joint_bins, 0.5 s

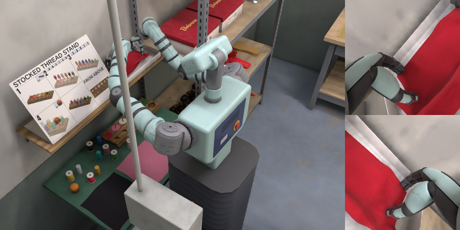R joints 63 14 11 73 50 -124 45, 630 -232 447, -2 0 -100, 100 2 -2, 54, tips 13 6 105, 17 73 105, 4 72 106. L joints 91 12 -55 50 79 -98 83, 616 -44 446, -2 0 -100, -100 0 2, 54, tips 13 -6 104, 18 -73 105, 3 -72 105. Torso joints 401. Base. Camera -525 885 1544, 45 -55 -71, -79 -62 -2

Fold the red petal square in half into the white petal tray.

120 127 127 134 127 131 126 171 128 128 128 128 128 128 128 128 128 124 127 126 127 124 133 126 169 128 128 128 128 128 128 128 128 128 128 128 128 128
